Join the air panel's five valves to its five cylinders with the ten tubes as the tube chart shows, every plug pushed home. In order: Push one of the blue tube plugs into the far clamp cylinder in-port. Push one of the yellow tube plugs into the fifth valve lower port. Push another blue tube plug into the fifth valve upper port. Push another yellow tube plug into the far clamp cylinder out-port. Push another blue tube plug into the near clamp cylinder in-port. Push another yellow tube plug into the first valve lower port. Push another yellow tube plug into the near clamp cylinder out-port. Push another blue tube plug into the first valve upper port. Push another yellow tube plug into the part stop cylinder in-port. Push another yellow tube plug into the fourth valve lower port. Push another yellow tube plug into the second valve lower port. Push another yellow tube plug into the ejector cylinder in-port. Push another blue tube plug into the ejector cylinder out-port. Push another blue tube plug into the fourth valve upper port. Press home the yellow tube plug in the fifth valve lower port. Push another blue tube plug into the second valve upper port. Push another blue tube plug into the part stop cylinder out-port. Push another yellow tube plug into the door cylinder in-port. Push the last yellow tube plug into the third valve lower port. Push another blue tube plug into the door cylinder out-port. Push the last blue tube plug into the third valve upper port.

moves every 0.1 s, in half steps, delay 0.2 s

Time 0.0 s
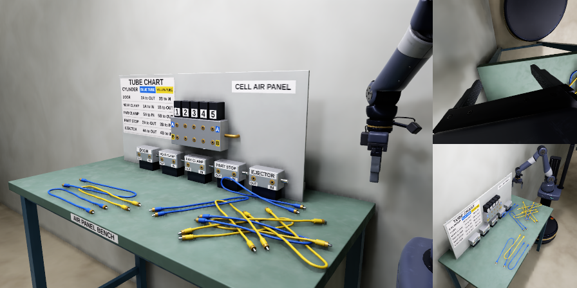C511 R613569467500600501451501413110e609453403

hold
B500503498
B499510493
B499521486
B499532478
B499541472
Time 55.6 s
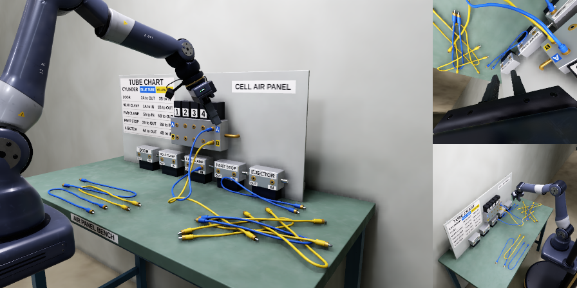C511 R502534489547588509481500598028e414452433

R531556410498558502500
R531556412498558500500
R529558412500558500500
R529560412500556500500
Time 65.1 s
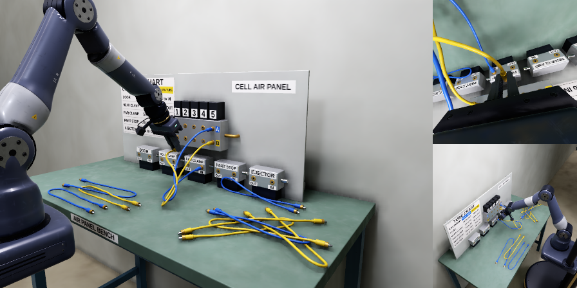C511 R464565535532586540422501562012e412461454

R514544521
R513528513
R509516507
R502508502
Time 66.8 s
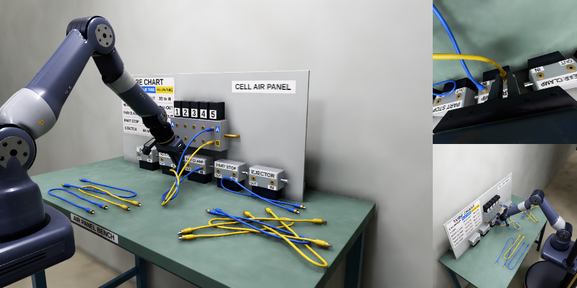C511 R466582543532586541422500562012e418472466

R502500502
R507500505502498498500
R509500511504498498500
R512502515506498497500
R512502515
R511500513504500498500
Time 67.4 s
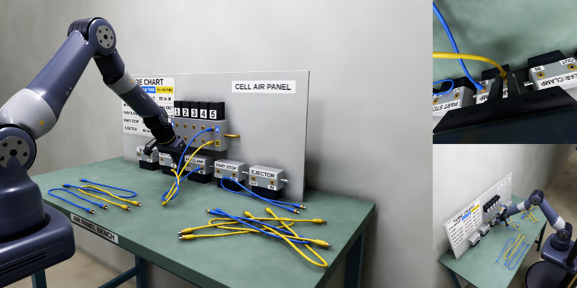C511 R467582545533585542421500561012e418473467

R509498509
R507498505
R507498505
hold
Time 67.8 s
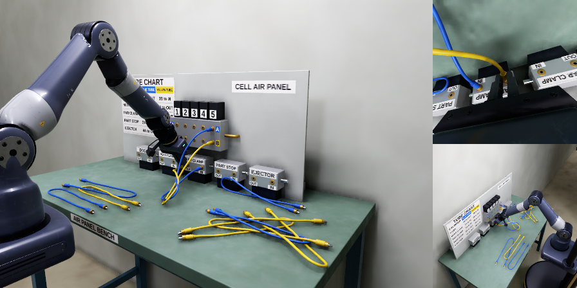C511 R469582547533583544421500561012e419475468

hold
R509498507
R511498513
R514498517
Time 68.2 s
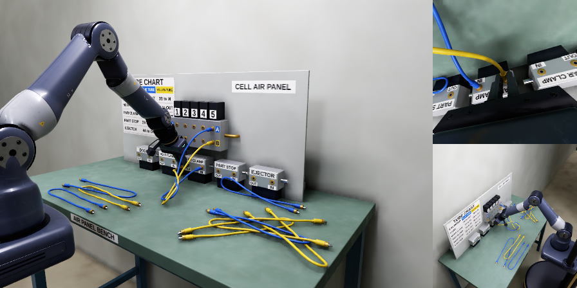C511 R469582548533584544421500561012e419475468

R516498518
hold
hold
R509500507
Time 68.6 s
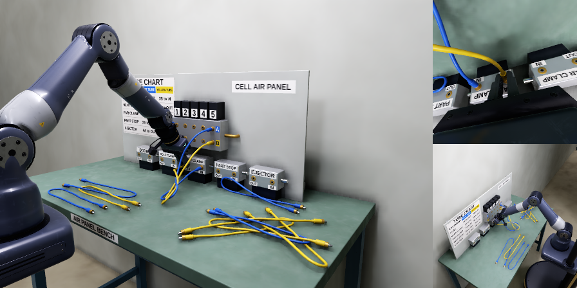C511 R470582549533584543421500561012e420476469

R504500504508500495500
R506502501511500491500
R507502505513500489500
R509502509511500493500
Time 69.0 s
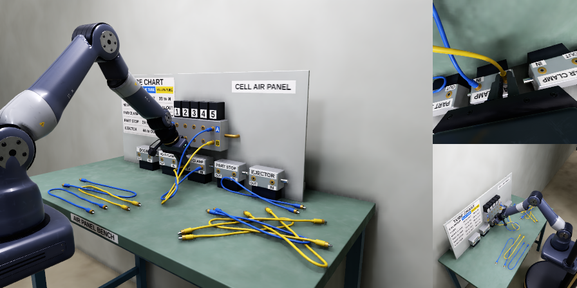C511 R470582549534583545421500561012e420476469

R511500513
R514500515
hold
hold
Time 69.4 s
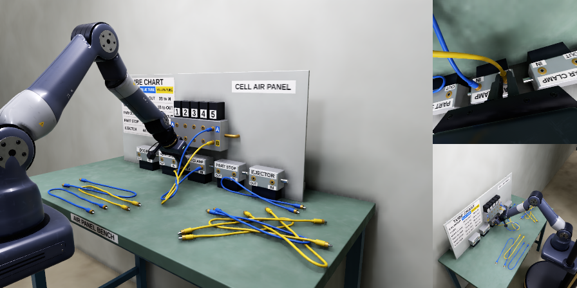C511 R470582549537579548420500561012e419476469

R509500509
R504498504
R502498500
R497498494
